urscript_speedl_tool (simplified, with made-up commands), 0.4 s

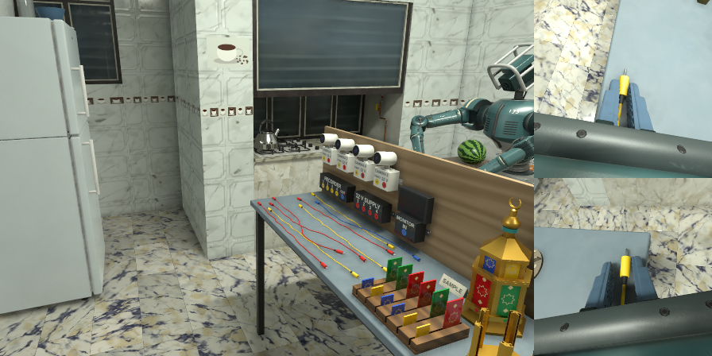R 715 645 2053, -52 62 59, 75 1 66, 24. L 935 647 1470, 27 61 -75, -94 0 -34, 11. Base. Camera 663, 0 29 96, 100 0 0

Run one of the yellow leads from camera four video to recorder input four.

right: speedl(in_tool([-0.001, 0.001, 0.003, 0.00, 0.00, 0.00]), a=5)
right: rq_move(255)
left: speedl(in_tool([0.000, 0.000, 0.000, 0.00, 0.00, 0.00]), a=5)
left: rq_move(254)
set_base([0.000, 0.000, 0.000])
